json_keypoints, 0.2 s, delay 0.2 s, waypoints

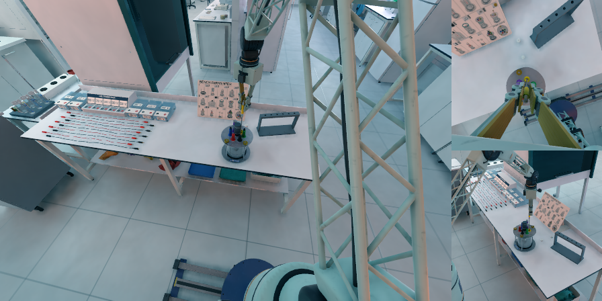R 856 261 372, 1 1 -100, -48 -88 -1, 14. Base. Camera 55 224 945, 62 11 -78, 18 -98 0
{"arm": {"points": [854.4, 260.0, 492.1, 863.8, 275.9, 372.3, 847.5, 245.8, 371.9]}, "base": [0.0, 0.0, 0.000]}

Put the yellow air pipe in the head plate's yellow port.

{"arm": {"points": [854.7, 260.9, 484.8, 860.5, 269.7, 364.9, 850.9, 252.1, 364.8]}, "base": [0.0, 0.5, 0.000]}
